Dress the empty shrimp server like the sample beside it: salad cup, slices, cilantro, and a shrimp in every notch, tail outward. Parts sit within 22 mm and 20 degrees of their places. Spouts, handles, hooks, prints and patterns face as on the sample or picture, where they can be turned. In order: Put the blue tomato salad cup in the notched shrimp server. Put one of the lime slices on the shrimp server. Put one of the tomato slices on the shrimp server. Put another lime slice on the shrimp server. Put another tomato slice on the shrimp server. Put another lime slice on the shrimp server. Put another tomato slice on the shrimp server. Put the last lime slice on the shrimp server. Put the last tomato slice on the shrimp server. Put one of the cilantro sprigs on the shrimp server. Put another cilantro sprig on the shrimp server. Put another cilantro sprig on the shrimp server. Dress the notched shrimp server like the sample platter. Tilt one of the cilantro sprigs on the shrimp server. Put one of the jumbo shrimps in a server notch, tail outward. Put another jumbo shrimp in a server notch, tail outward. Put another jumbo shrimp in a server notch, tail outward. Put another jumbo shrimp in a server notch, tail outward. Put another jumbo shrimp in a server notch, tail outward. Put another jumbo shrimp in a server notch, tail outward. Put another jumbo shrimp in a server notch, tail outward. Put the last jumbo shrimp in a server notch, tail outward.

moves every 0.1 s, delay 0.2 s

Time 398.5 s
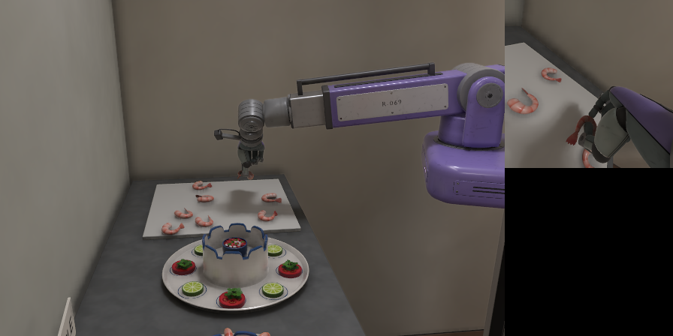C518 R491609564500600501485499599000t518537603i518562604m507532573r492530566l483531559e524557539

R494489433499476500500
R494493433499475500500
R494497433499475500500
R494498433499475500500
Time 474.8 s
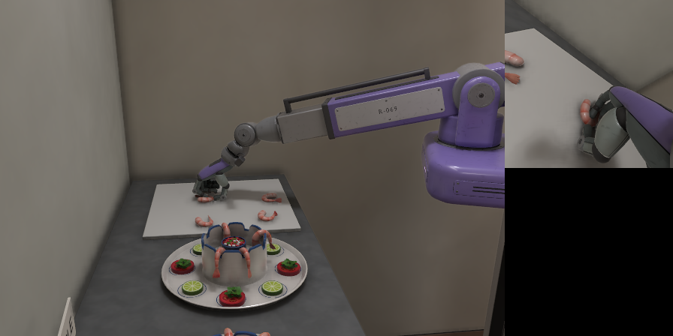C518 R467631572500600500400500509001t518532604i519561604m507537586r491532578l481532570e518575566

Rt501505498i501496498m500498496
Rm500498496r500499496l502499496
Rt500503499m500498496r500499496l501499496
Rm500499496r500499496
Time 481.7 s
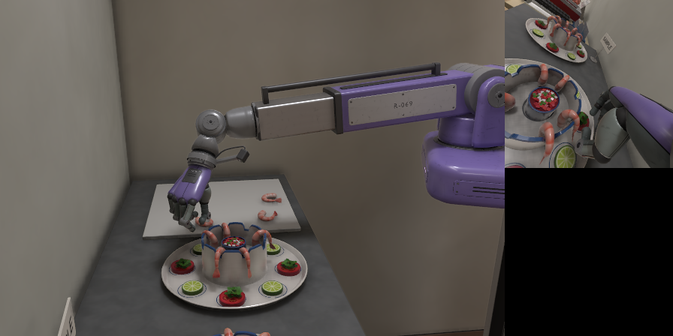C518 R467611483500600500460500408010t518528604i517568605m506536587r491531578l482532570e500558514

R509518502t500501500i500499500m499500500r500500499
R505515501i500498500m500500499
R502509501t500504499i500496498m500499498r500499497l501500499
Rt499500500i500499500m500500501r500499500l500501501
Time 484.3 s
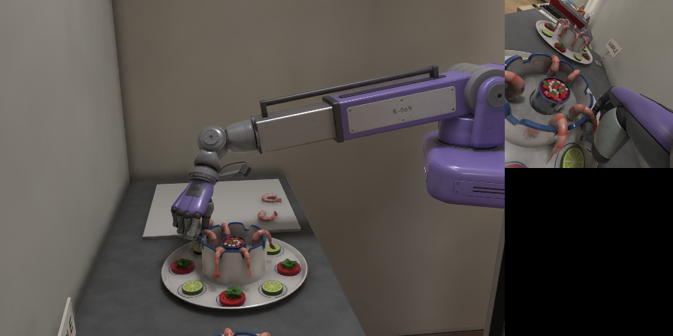C518 R468619482498600494467494406000t518537604i519556603m506535582r492530574l482532566e500567516

Ri500499500r500500499
Ri500501500r500500501
Rt500499500r499500500
Rr500500499
Rt500498500i500501500r500500499
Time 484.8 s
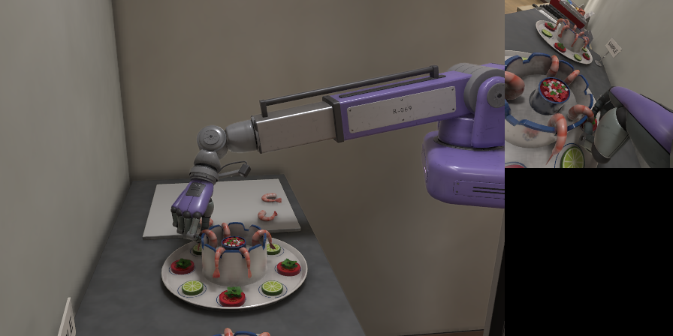C518 R468619482498600494467494406000t518537604i519558604m506535582r492530575l482532566e500567516

Rt500498500
Rt500494501i499505501l500500501
Rt500493501i498508501m500501502r500500501l500500502
Rt500496500i499507501m500501503r500501502
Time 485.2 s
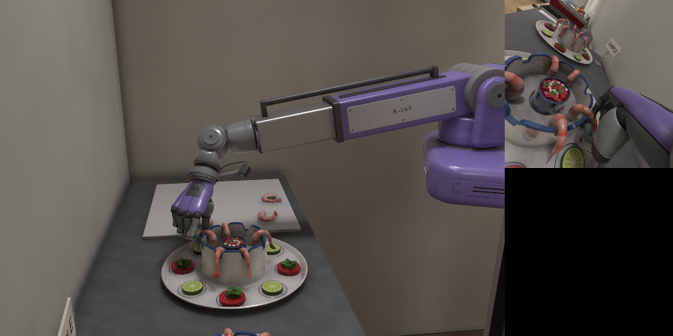C518 R468619482498600494467494406001t518532605i519560604m506535582r492530574l482531566e500567516

Rt500499499r500501503l500501502
Rm500501502l500501502
Rm500501502l500501502
hold
Rl500500502
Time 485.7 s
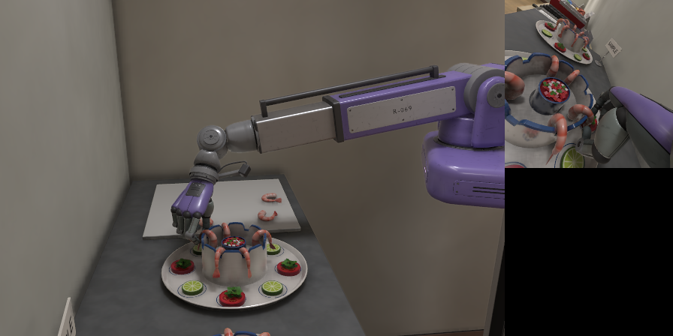C518 R468619482498600494467494406007t518529604i518566605m506536586r492531578l482532570e500567516

R500498501
R499497502
R497495503501501500500
R495491504502502499500
R494488503503504499500
R495485503504506498500
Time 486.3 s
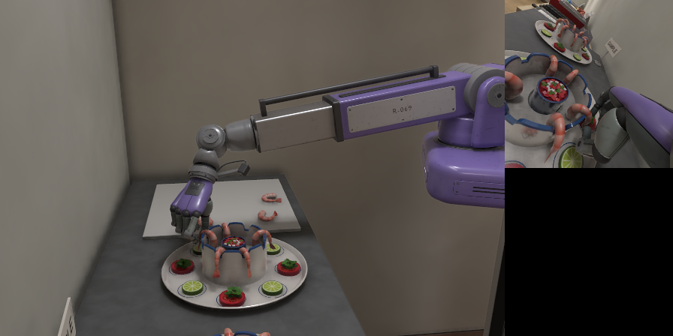C518 R467618483498600495466494406007t518529604i518566605m506537586r492531578l482532571e499565516

R497486502504506499500
hold
hold
R501498501
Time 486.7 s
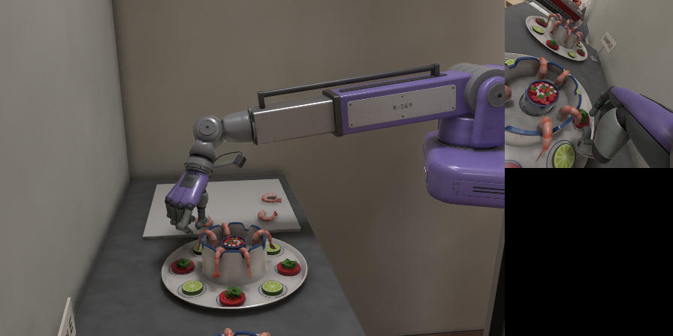C518 R465613484500600500460500409007t518529604i518566605m506537586r492531578l482532571e498560514

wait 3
R501492501
R501484501
R501480501
R501482501
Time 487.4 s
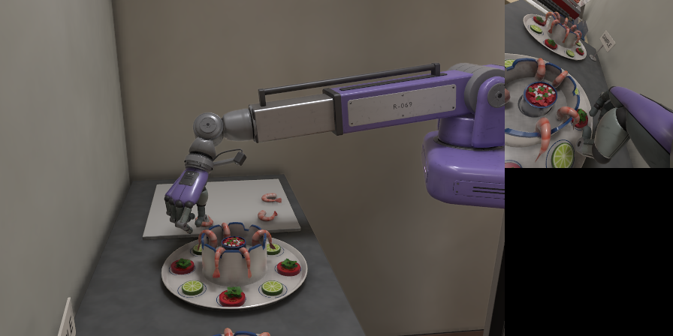C518 R465611484499600500460500409007t518529604i518566605m506537586r492531578l482532571e499558514

R501488500
hold
R501498501
R501499501
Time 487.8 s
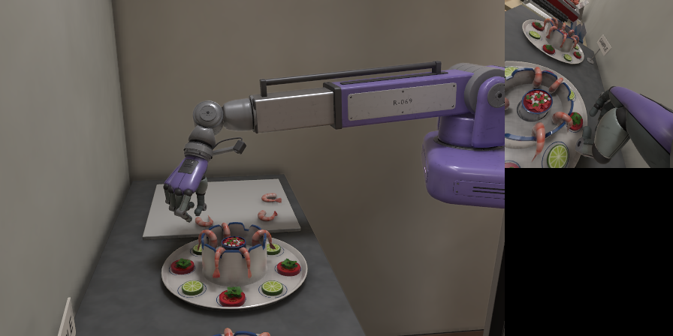C518 R465606484499600500459500409007t518529604i518566605m506537586r492531578l482532571e499554514

hold
B499502500
B495508500
B489517500
B484525501
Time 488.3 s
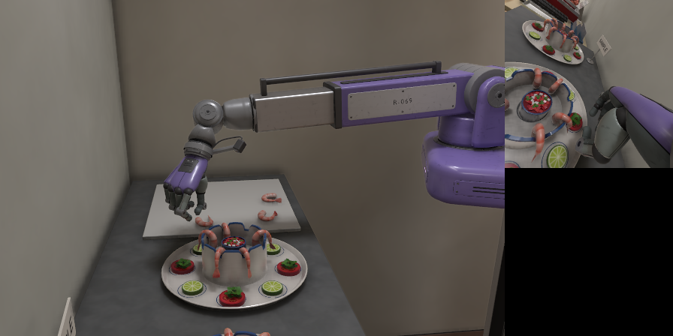C518 R465606483500600500460500409007t518529604i518566605m506537586r492531578l482532571e499554513

B480532501
B475539501
B472544501
B470547501
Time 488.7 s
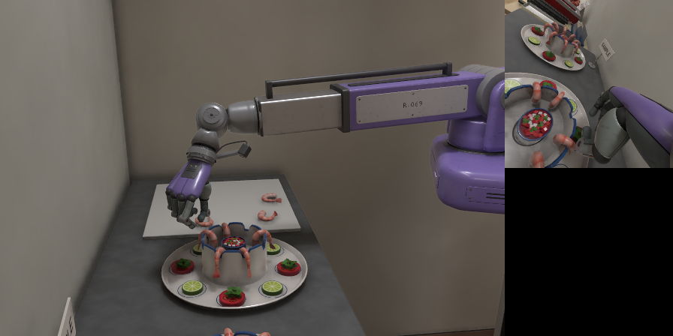C518 R469606470499600500460500408007t518529604i518566605m506537586r492531578l482532571e504554497

B469549501
B470549501
B471547501
B473543501
